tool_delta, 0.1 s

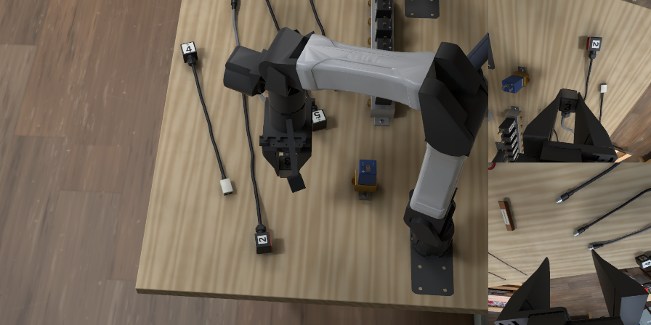R -27 1162 1224, 1 100 0, -7 0 -100, 75. L 19 1160 682, 2 100 1, -100 1 6, 27. Camera 1281, -4 86 52, 100 5 0

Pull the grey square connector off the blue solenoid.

L509542500500499501490
